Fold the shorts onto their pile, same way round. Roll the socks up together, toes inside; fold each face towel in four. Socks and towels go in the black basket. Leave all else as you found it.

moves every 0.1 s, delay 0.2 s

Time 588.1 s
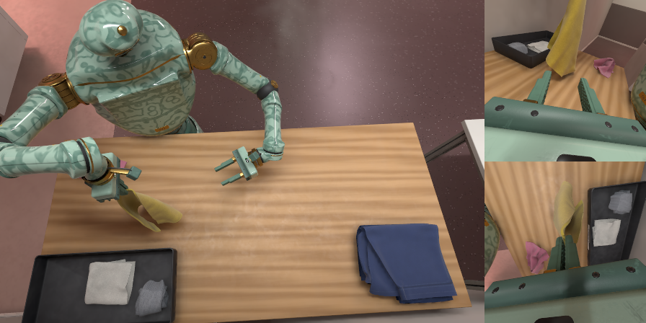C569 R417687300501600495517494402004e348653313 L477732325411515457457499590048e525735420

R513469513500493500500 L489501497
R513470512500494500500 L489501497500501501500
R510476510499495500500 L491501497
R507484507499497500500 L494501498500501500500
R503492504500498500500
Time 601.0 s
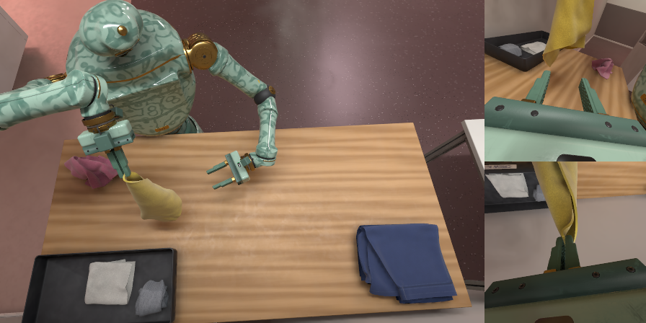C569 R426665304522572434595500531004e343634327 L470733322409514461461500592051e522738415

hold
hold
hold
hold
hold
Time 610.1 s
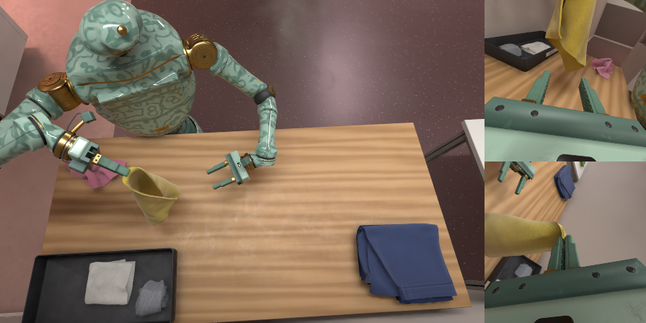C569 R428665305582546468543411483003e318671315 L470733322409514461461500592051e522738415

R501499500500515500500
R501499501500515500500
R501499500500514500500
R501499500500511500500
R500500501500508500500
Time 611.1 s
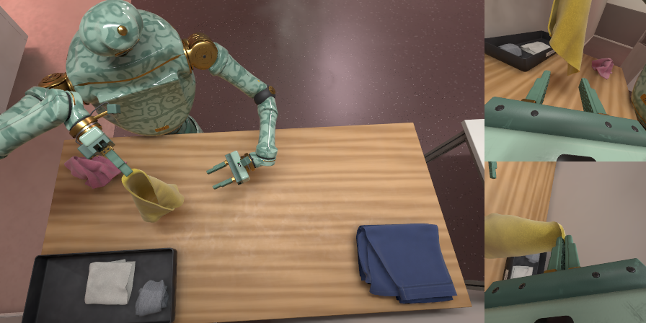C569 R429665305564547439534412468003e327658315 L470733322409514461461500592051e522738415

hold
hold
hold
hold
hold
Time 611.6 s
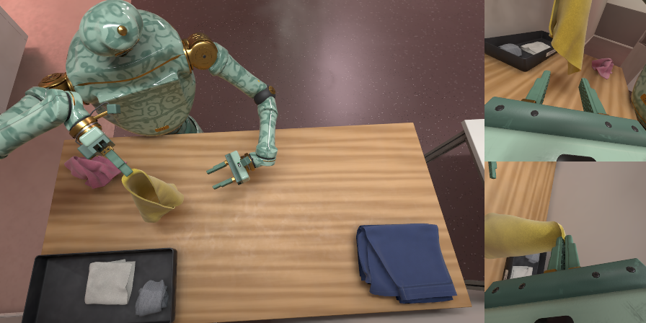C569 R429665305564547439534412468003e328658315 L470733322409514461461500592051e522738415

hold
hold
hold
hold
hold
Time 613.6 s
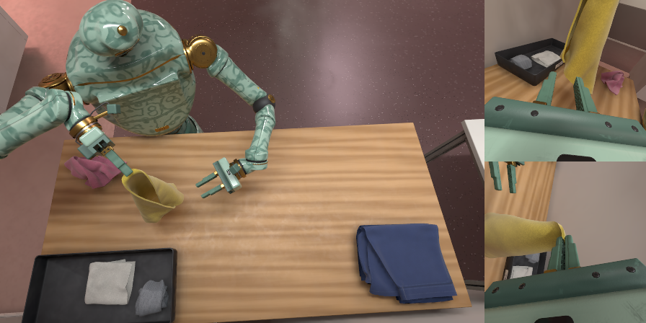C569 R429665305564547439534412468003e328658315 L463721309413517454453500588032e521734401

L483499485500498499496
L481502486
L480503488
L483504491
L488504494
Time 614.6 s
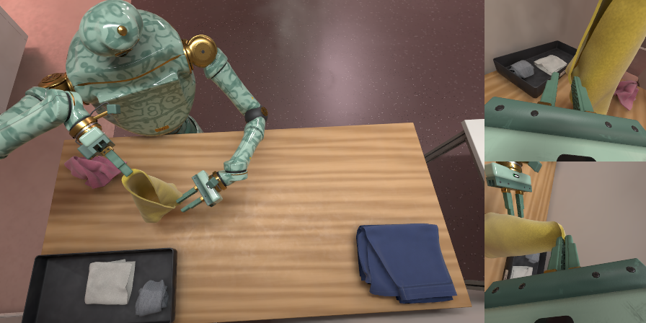C569 R429665305564547439534412468003e328658315 L447720296416519449448500585024e513735389

L494500499
L491500498
L490500497
L489501496
L489502495
L489502494
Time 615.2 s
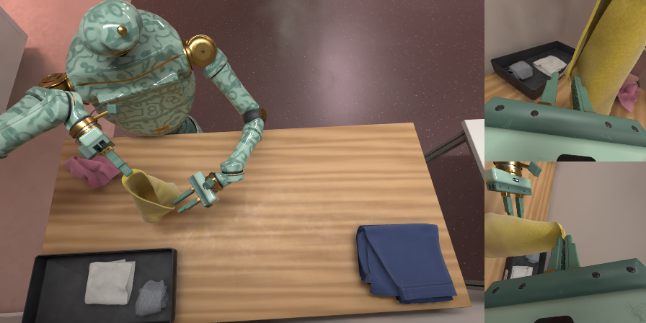C569 R429665304564547439534412468003e328658315 L445721295416519449448500585024e512735388

L490502494
L492502495
L495501497
L497500499
L499500500
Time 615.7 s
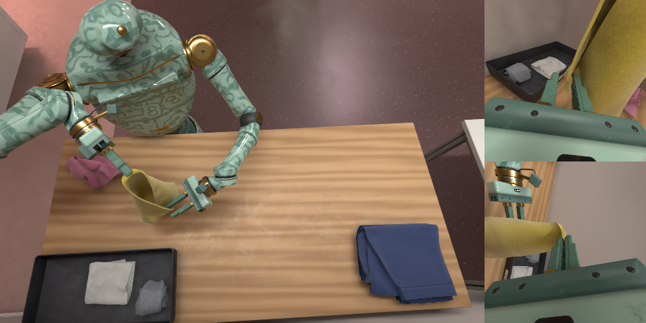C569 R429665304564547439534412468003e328658315 L439722292416519449448500585024e508736384

hold
hold
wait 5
L500499501500500500487
hold
hold
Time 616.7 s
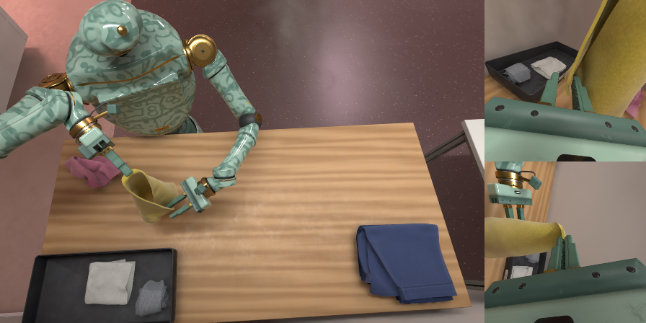C569 R429665305564547439534412468003e328658315 L438722291416519449448500585024e508736384

hold
L500500500500500500495
L500500500500500500495
hold
hold
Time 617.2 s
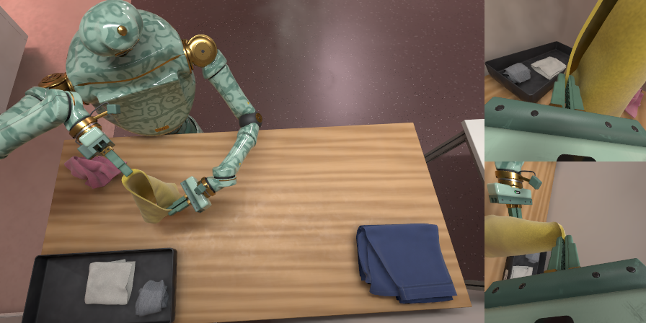C569 R429665305564547439534412468003e328658315 L438722291416519449448500585004e508736384

hold
hold
hold
hold
hold
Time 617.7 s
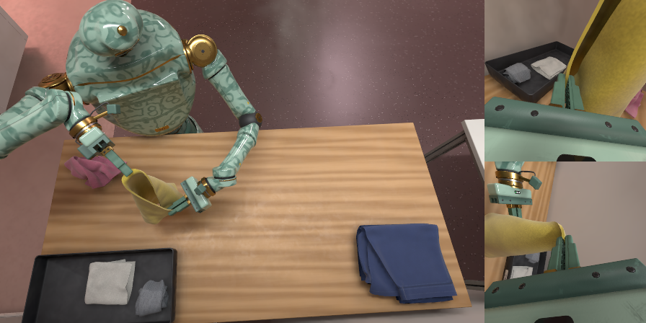C569 R429665305564547439534412468003e328658315 L438722291416519449448500585004e508736384

hold
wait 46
R500500501500497500500 L504499503501500498500
R501499501501494501500 L509499506502501496500
R502499502501490501500 L514498509503503495500
R503499502501487501500 L518497510503504494500
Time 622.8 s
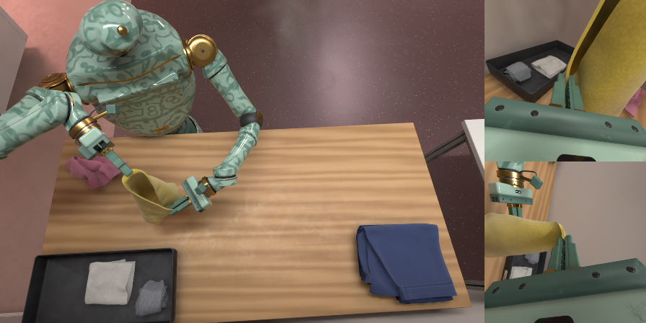C569 R429665305565547441535412469003e327658315 L440722292416521449448500585004e508735384

R502500502501486502500 L519496511503504493500
R502499502501486502500 L518495512504503493500
R502499503501486502500 L519495513504503493500
R503500503501486501500 L519495513504504493500
R503500503501486501500 L519494513504504493500
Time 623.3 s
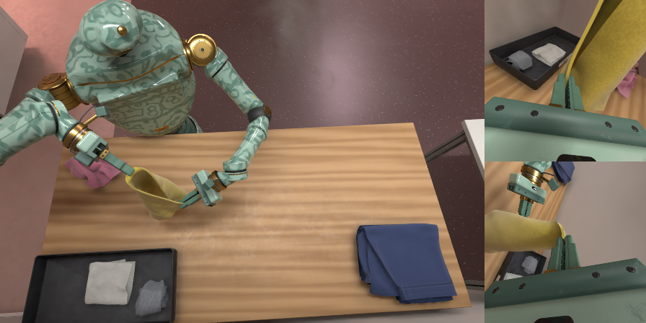C569 R430665305576550458544413476003e323664314 L449721298417534456453500588004e516728386

R502500503501486502500 L519494513504504493500
R502500504501485502500 L519493513504504492500
R503500504500485502500 L520493514504504491500
R503501503500486501500 L520492514504503491500
R503501504500486501500 L519491515504502491500
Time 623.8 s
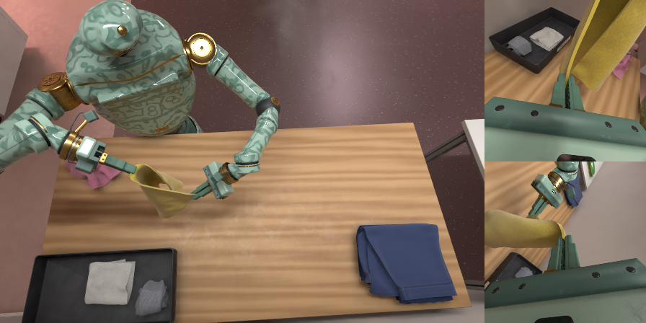C569 R432665307583553481551415488003e322670313 L459718304420548464459500591004e524719388

R502501504500486501500 L520489515504502490500
R502502504500486502500 L520488516504503490500
R503502504500486502500 L520488515504503490500
R503503505500486501500 L520487516504503490500
R503504505500486501500 L519487516504502490500
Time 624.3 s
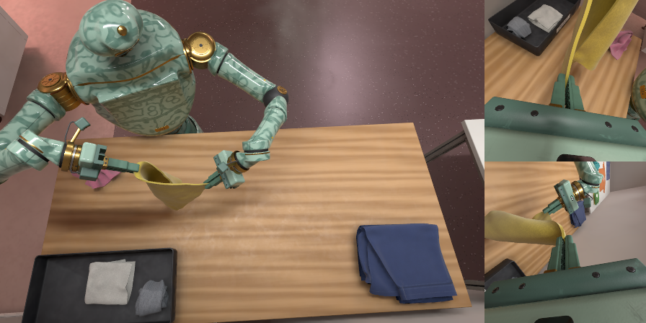C569 R433666309584555503555416502003e325673311 L470713312429564471463501593004e530708391

R502504505500486501500 L517487516504502490500
R502504504500486500500 L517486515505502489500
R502506505500486499500 L518485515505502488500
R502508505500486499500 L518483516505502487500
R503510505500485499500 L517482517505502487500
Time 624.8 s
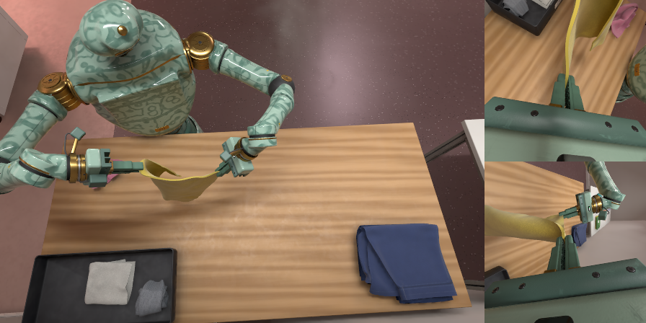C569 R435668311580555523553417514003e330676309 L479707319440577478466500594004e534696393

R503512506500485499500 L516484516504501487500
R502514506500486499500 L515487515504501487500
R502514506500488499500 L512490514505502488500
R502516505500489499500 L510494513505502488500
R502518506500492500500 L508498512504501488500
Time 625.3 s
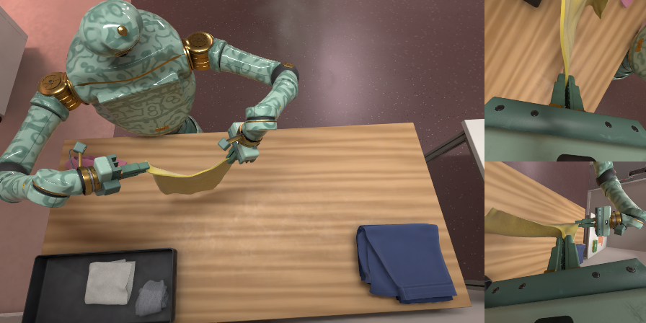C569 R436674314572553545545415528003e336681307 L490698328462592487468501595004e535683395

R502521506501495500500 L508499512504500489500
R502524507501497499500 L507499512504500490500
R502527506500497498500 L506499512504500490500
R502530507500497499500 L505499511503500489500
R502531507500497499500 L505499509503500489500
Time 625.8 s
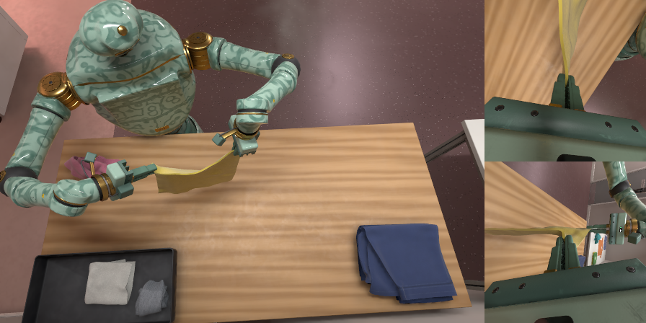C569 R437686317567551554540414532003e338688306 L494697335481598494469500595004e534675396

R501526507500498499500 L503500507503501492500e498485501
R501518505501498500500 L502500505502500494500e497487502
R500509503500499500500 L501499503501500497500e499493502
Le499498499
hold
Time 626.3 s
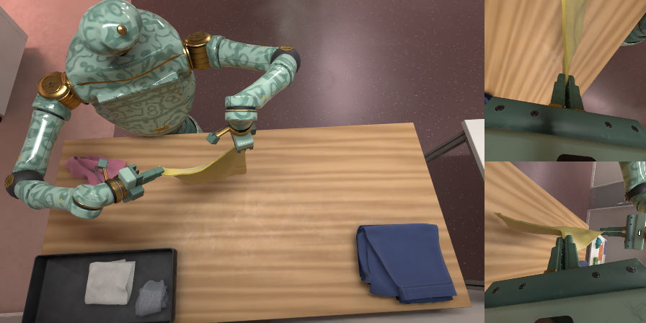C569 R438699320565550557538413533003e337696307 L496697338497600499469500595004e533668398

hold
hold
hold
hold
hold
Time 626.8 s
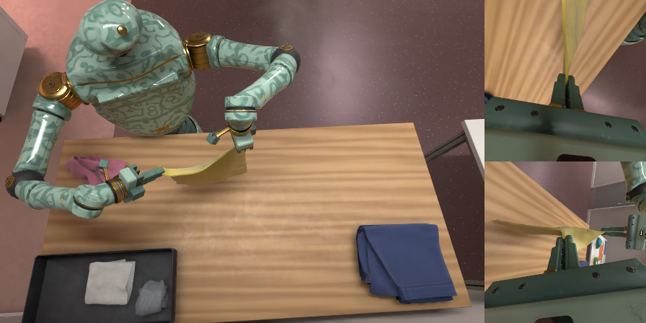C569 R438699320565550557538414533003e337697307 L496697338497600499469500595004e533668398

hold
hold
hold
hold
hold
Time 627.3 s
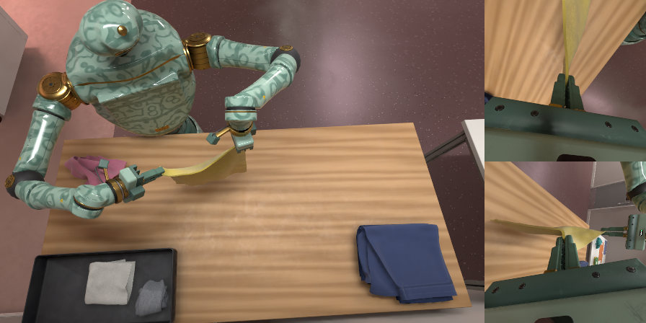C569 R438699320565550557538414533003e337697307 L496697338497600499469500595004e533668398

hold
hold
hold
hold
hold
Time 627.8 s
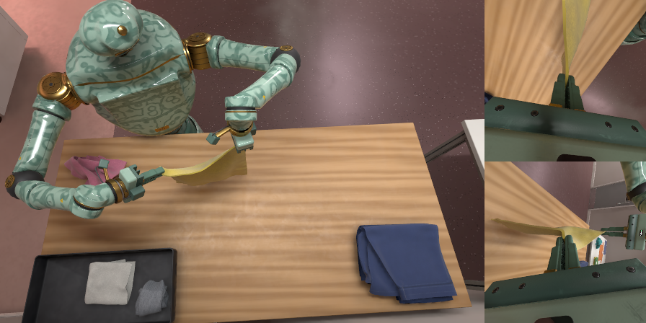C569 R438699320565550557538414533003e337697307 L496697338497600499469500595004e533668398

hold
hold
hold
hold
hold
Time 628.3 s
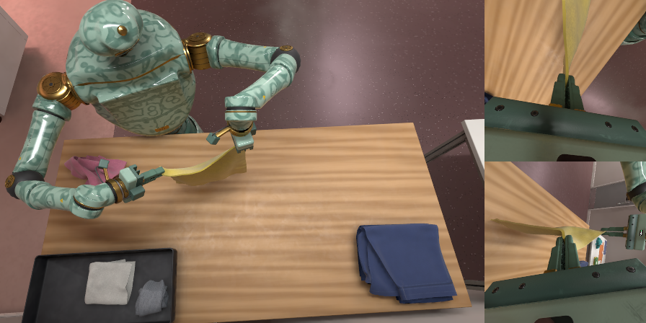C569 R438699320565550557538414533003e337697307 L496697338497600499469500595004e533668398

hold
hold
hold
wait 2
R502501497 L502500497500500499500
R503502492500502500500 L504501493e498495499
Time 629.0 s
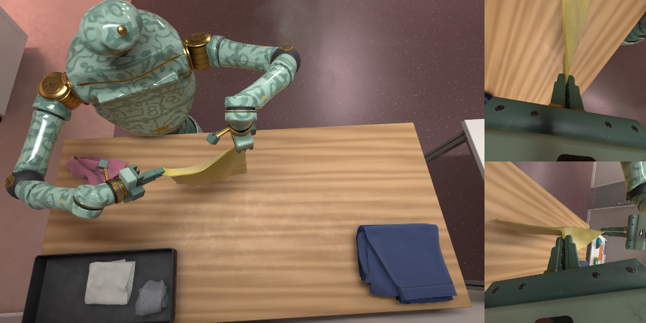C569 R438699320565550557538414533003e337697307 L496697338497600499469500595004e533668398

R505504487500503500500 L507502488499500498500e497494497
R506505484500504499500 L508502486
R507505484500505499500 L509503485499500498500
R507506484500505500500 L510504484498500497500
R507506484499504500500 L509504484
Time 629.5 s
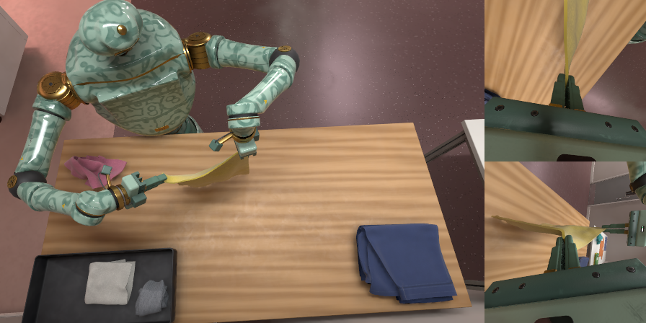C569 R441701314568550554539413531003e338697307 L499698333499600498469501595004e532667396

R507506484499504500500 L508505485498500499500
R507507484500504500500 L508505485497500499500
R507507485500504500500 L507505485
R506506488500504500500 L506504488498500499500
R504505492 L504503493
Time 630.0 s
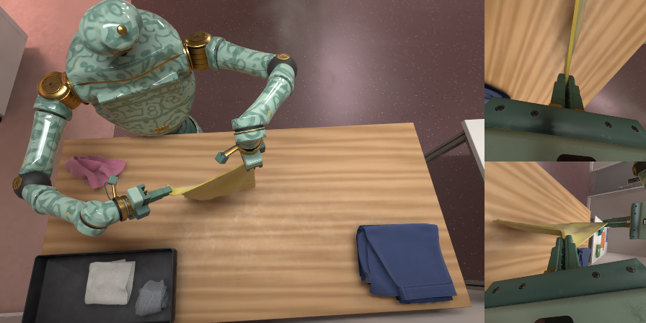C569 R445705305572550549542413528003e341698307 L504701324501600495469505595004e531669391

R501506500 L501504500498500499500
R498509507 L498507507
R495512512 L496509512498500499500
R494512515500499500500 L495510515498500499500
R494510518500498500500 L494509518498500499500
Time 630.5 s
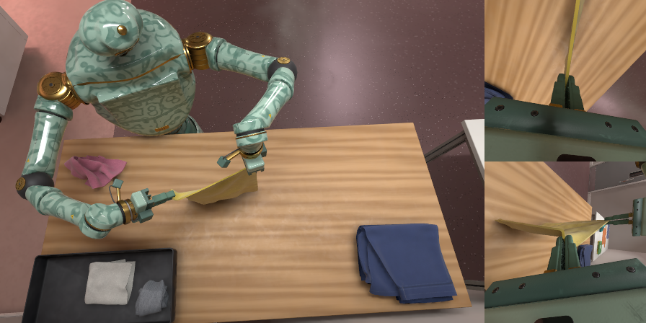C569 R446709303573550546542413527003e342700307 L505704322502600493469508595004e531672390

R494507519500498500500 L494508519498500500500
R493505520500498500500 L494506520498500500500
R493504521500498500500 L493504521498500500500
R493504521500498500500 L492504522
R493504521500498499500 L493505521499500499500
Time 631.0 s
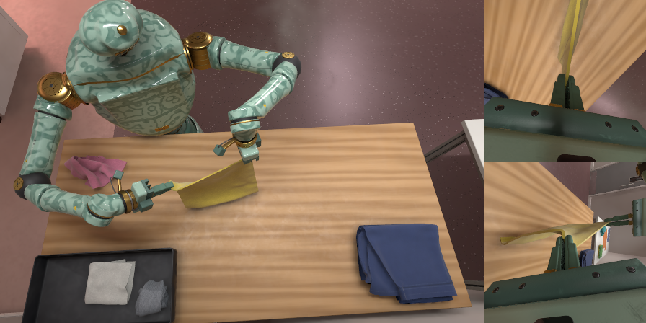C569 R443714313572550548542413528003e337704308 L502709333504599488469512594004e535675398

R493504522500498499500 L493505521500500500500
R493504522500498500500 L493505522502500501500
R493504522 L493506522
R493505521500499500500 L493507521502500501500
R493506520e491502503 L493509520503500501500
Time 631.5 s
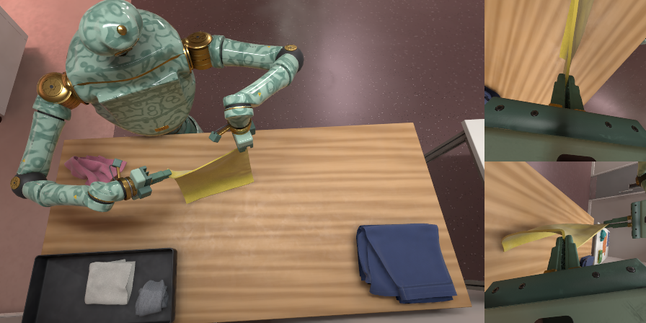C569 R439716325571550550541413529003e332707310 L498712344504599488469513594004e538676406

R494508519500499500500e491502503 L494510519505500501500
R494510518 L494512518506500501500
R494512518 L494514518505500502500
R494513518 L494516518505500502500
R495514517 L495516517506500502500
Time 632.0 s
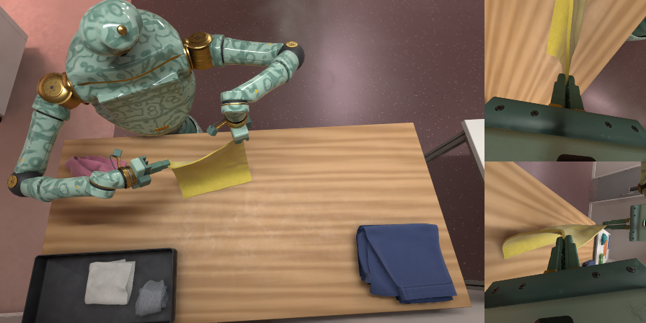C569 R436721335570550551540413529003e327708312 L495718354502600495469505595004e539678411

R495515516 L494516516506500502500
R495514515 L495516515505500502500
R494514516 L495517515505500502500
R495515515 L495517515506500501500
R495515514 L495517515506500501500
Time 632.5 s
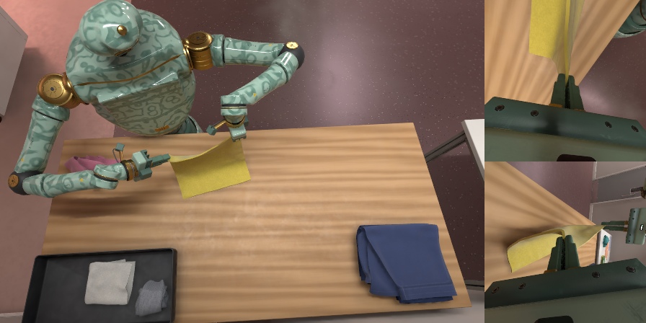C569 R433728343570550551541413529003e323713315 L492726362499600503469496595004e540681415

R495516514 L495517514505500502500
R495516514 L496518514505500502500
R496516514 L496518514505500502500
R496516514 L495518514506500502500
R495516514 L495518514506500502500
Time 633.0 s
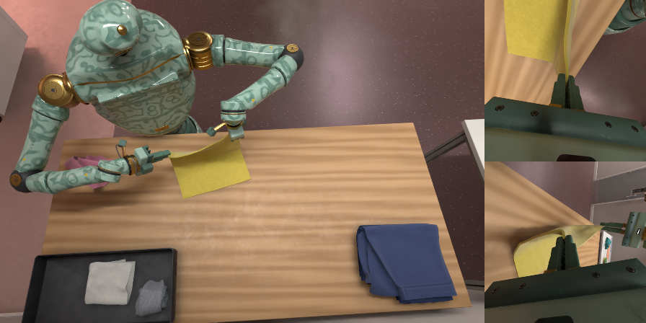C569 R431737350570550551541413529003e320717318 L490735369496599513469486594004e541685416

R495516513 L496518513506500502500
R496515512 L496517512505500502500
R497512510 L497514510504500501500
R497509507 L498510507503500501500
R498504503 L499504504
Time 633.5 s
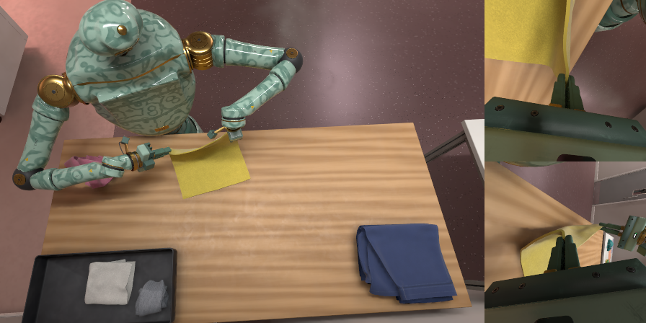C569 R428746358570550551541413529003e318721321 L487746377492597524470475592004e541690417

L499501502501500500500
R500500501
hold
L500499500
hold
